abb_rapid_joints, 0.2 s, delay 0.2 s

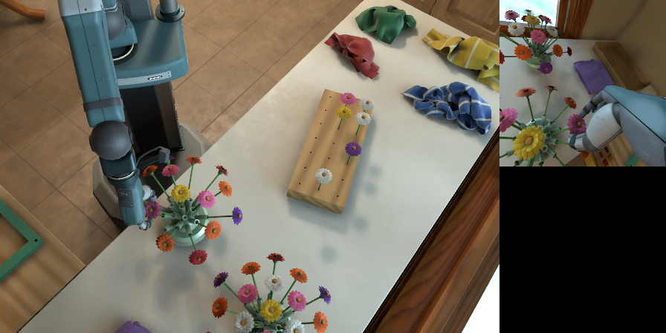R joints -4 23 100 38 26, 593 69 233, -28 24 -93, 90 -28 -35, 23, tips 15 19 124, 16 71 125, 6 43 67. Torso joints 618. Base. Camera 1047 192 1177, -49 11 -87, 18 98 3
MoveAbsJ [-4.4,23.4,100.0,38.3,25.9], vmax, fine, tool0;
g_MoveTo 23.4;
Set_thumb [15.1,19.0,123.9];
Set_index [15.7,71.2,125.2];
Set_middle [6.4,43.5,66.8];
Set_torso [617.9];
Set_base [0.0,0.0,0.0];

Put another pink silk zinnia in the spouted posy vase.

MoveAbsJ [-5.7,25.1,102.7,33.8,25.9], vmax, fine, tool0;
g_MoveTo 8.9;
Set_thumb [15.3,23.1,123.4];
Set_index [16.1,67.2,124.5];
Set_middle [6.4,43.5,66.7];
